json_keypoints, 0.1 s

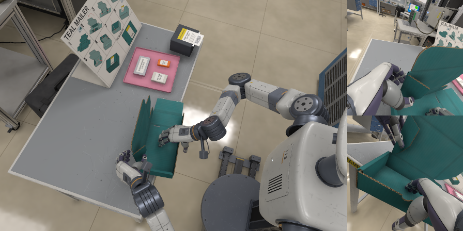R 472 -58 12, 12 14 -98, 99 10 13, 91, tips 15 -7 124, 21 100 125, 4 99 125, -13 101 122, -28 101 104. L 589 53 114, 2 -77 -64, -99 -11 11, 44, tips 14 -15 125, 21 -74 125, 4 -74 125, -12 -75 122, -28 -77 109. Base. Camera 435 289 994, 7 -44 -89, -95 -30 7
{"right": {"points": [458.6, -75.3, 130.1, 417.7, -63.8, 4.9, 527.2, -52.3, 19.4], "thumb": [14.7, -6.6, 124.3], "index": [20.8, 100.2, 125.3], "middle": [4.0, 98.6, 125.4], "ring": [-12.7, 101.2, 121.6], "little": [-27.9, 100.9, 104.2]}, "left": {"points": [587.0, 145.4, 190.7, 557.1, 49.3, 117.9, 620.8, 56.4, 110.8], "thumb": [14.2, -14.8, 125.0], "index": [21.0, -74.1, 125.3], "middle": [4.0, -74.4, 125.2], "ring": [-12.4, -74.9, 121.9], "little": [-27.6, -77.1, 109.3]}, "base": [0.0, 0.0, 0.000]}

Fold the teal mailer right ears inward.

{"right": {"points": [461.9, -75.0, 116.2, 420.9, -62.7, -5.7, 516.3, -53.0, 1.1], "thumb": [14.7, -6.5, 124.3], "index": [20.8, 100.1, 125.3], "middle": [2.7, 81.1, 127.1], "ring": [-12.7, 101.4, 121.6], "little": [-27.8, 100.8, 104.2]}, "left": {"points": [589.1, 144.4, 189.8, 560.8, 48.3, 116.9, 621.4, 55.3, 110.0], "thumb": [18.6, -18.3, 124.9], "index": [21.0, -74.3, 125.3], "middle": [4.3, -74.9, 125.7], "ring": [-12.4, -75.4, 121.9], "little": [-27.6, -77.0, 109.3]}, "base": [0.1, 0.0, 0.000]}
